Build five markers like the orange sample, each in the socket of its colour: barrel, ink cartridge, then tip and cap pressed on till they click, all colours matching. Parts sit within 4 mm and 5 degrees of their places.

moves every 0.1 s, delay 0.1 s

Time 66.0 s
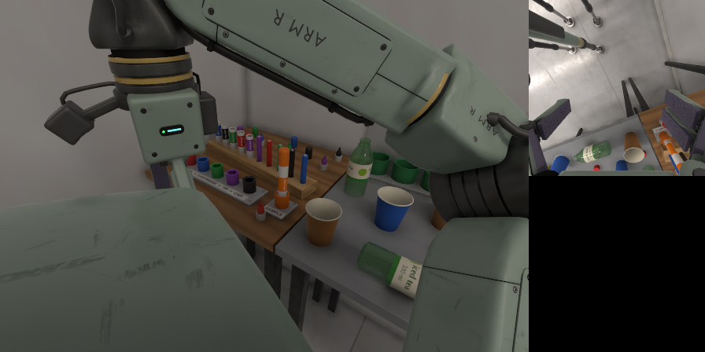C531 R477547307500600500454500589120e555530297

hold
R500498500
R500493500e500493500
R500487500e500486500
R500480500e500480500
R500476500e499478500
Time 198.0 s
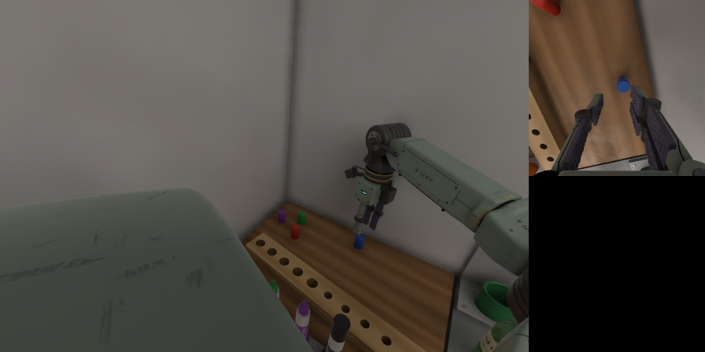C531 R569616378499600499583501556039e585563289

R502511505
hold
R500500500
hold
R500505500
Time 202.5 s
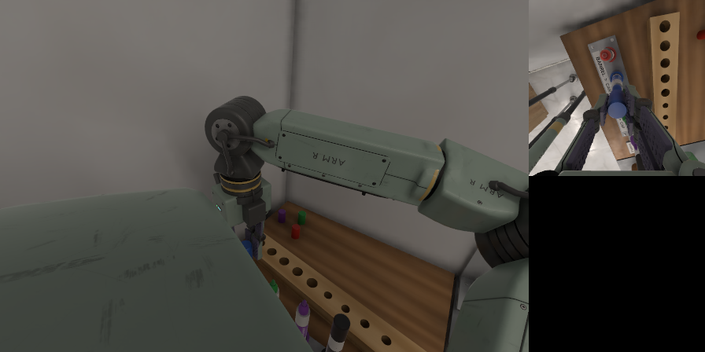C531 R492591333500600500583500556023e572544295

hold
R500509500
R500518499
R501521499
R501520500
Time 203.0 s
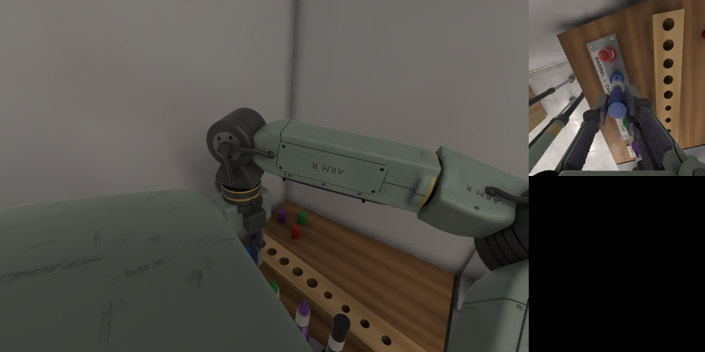C531 R492597333500600500583500556023e573546295

R500517500
R500514500
R500513500
R500515500
R501516500
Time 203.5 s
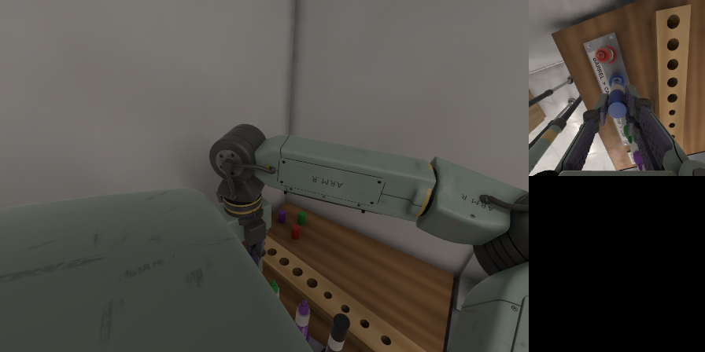C531 R492601334500600501583499556023e573548296

R501514500
R501508500
R501503500
R501502500
hold
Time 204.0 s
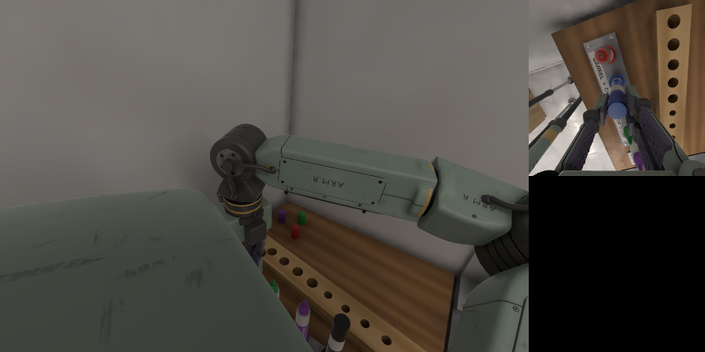C531 R492601334500600500583500556023e574548295

R500501500
hold
R500501500500500500516
hold
hold
R500500500
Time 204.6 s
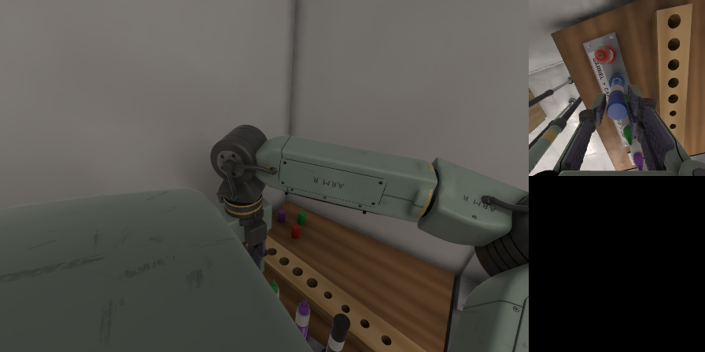C531 R492601333500600500583500556039e574548295

R500498500
R500487500
R500474500
R502461502
R505456508
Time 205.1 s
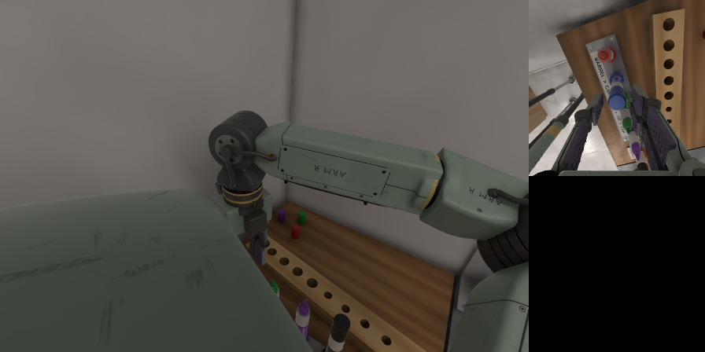C531 R492594333500600500583500556039e573546295

R513472524
R520495540
R525513547e499516512
R525522547
R524526545500500499500
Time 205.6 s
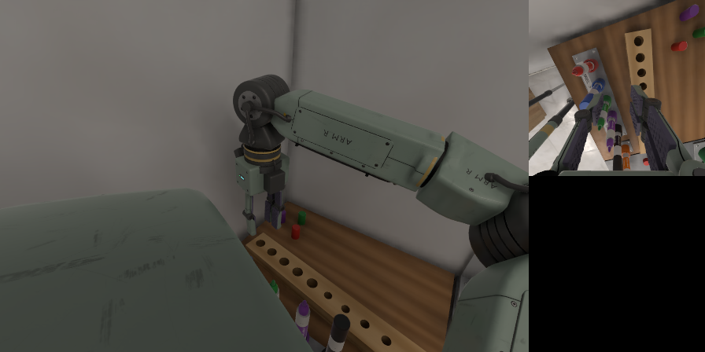C531 R501587350499600500583501556039e571545296

R524527544
R523527543
R524528545
R523527545
R523527544
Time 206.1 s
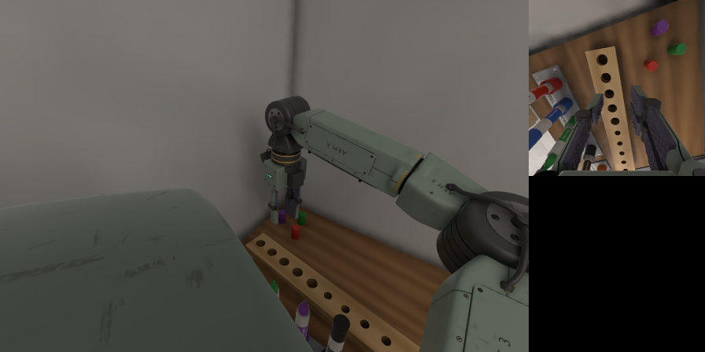C531 R514601374500600499583501556039e568554303

R523527544
R524527545
R523527544
R522526543
R518523535
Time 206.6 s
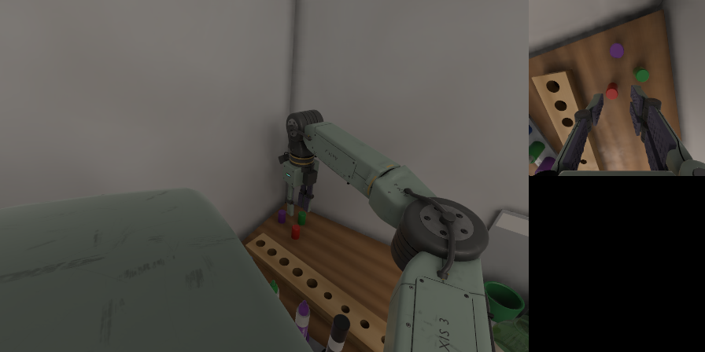C531 R526615397500600499583501556039e559563312

R514517527
R508509515
R503504506
hold
hold
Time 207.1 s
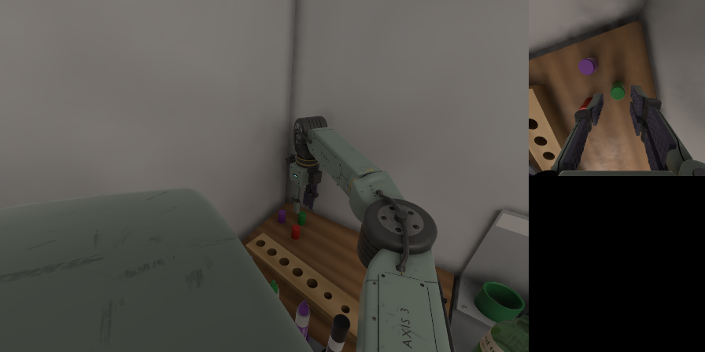C531 R531621406500600500583500556039e549568318

R500500500
hold
R500505500
R500514501
R500523501
R499525501
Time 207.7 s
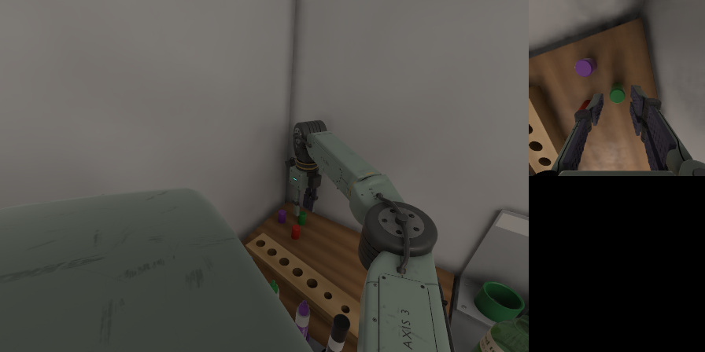C531 R531625406500600500583500556039e549570318

R500522500500500500493
R500515500
R500508500
hold
hold
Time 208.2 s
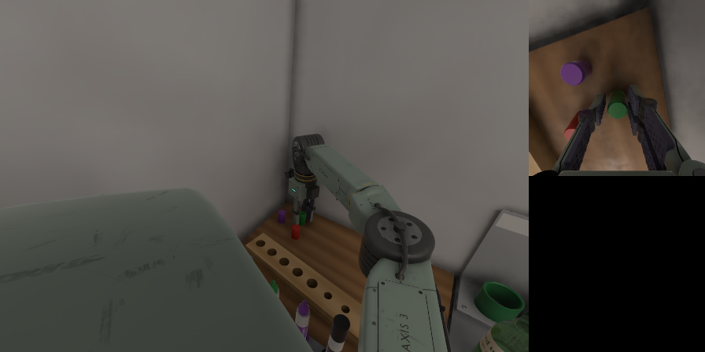C531 R531633406500600500583500556032e550574318

R500500500500500500482
hold
hold
hold
hold
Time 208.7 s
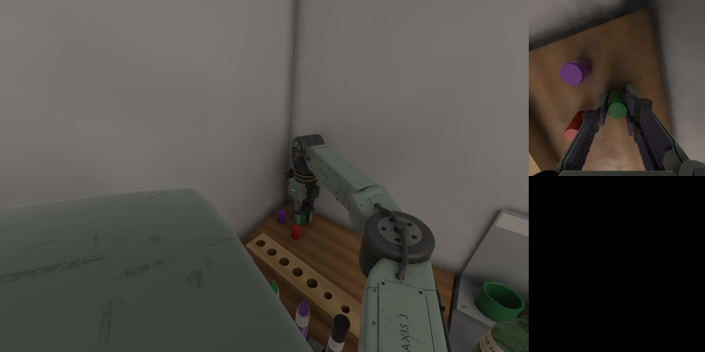C531 R531633406500600500583500556023e550574318

hold
R500498500
R498487496
R496475489
R493466477
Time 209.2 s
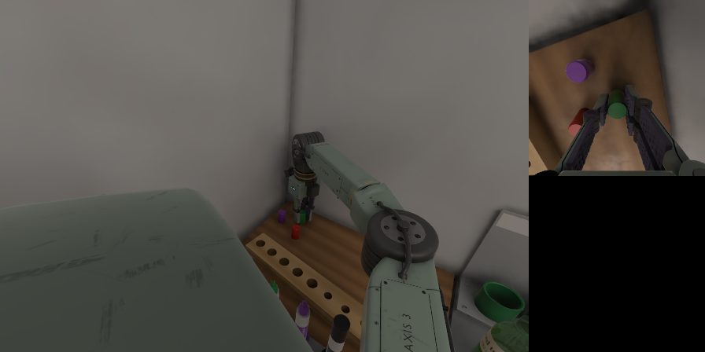C531 R530628404500600500583500556023e553572317

R490463466
R487467458
R486471453
R485474451
R485474451
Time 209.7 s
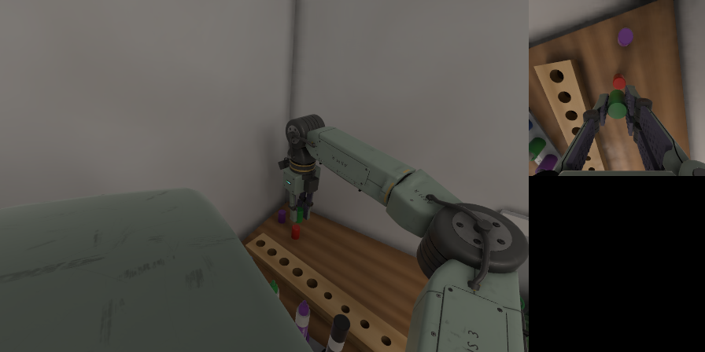C531 R523611382501600501583499556023e569560305

R485474452
R484473451
R484473451e514487481
R484473451
R484473451
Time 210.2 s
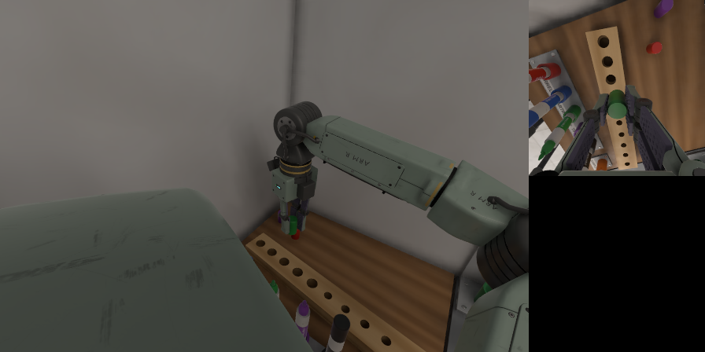C531 R516598359501600501583499556023e576553295

R484473450
R485474452
R485475452
R485484453
R485497456
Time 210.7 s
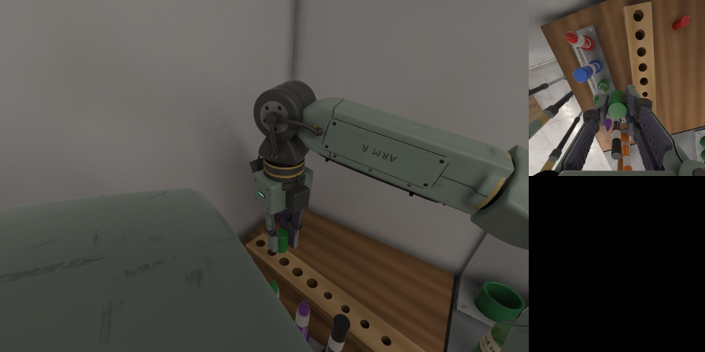C531 R507584331501600501583499556023e581543284

R490513472
R496523489
R499518499
R500507500
R500500500
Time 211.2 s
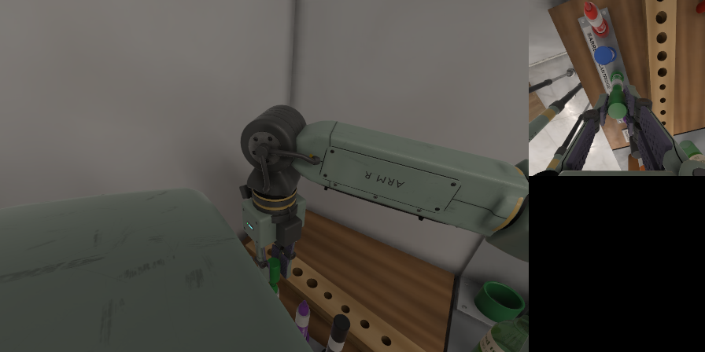C531 R504591323500600500583500556023e583545282

hold
R500501501
R500509500
R500518500
R500521500
